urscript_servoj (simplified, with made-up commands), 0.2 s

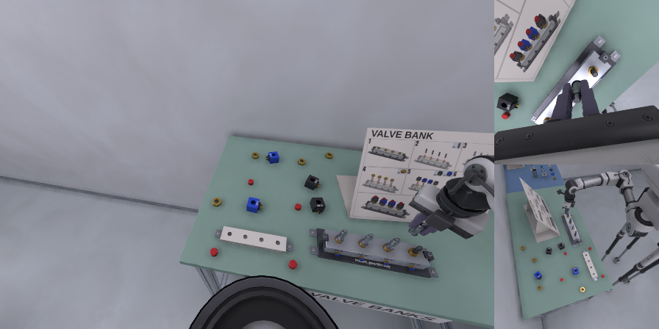R joints 105 100 -88 110 -84 83 -137, 563 -369 140, 10 -7 -99, -61 -79 -1, 15. Torso joints 671. Base. Camera 249 15 614, 68 13 -72, 19 -98 0
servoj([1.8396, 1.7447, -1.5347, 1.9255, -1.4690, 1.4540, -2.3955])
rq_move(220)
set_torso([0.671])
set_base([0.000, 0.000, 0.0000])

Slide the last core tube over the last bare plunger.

servoj([1.8968, 1.7239, -1.5649, 1.9111, -1.5042, 1.4317, -2.4254])
rq_move(234)
set_base([0.000, 0.000, 0.0001])
